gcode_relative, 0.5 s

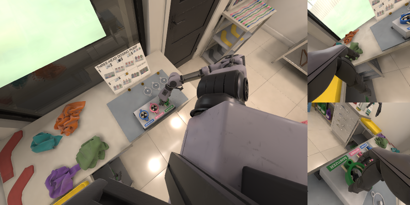R 184 -350 915, -1 1 -100, 30 95 0, 69, tips 15 2 125, 24 84 125, 5 87 125, -12 43 56, -28 40 51. L 250 240 1022, 0 0 -100, -94 34 0, 96, tips 15 12 123, 26 -105 124, 5 -106 125, -16 -106 122, -40 -102 103. Base. Camera 177 -49 1732, 10 -30 -95, -94 -33 0

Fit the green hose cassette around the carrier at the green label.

T1 G91 G1 X0.6 Y0.0 Z-2.5 A0.0 B0.0 C0.0 S53.8
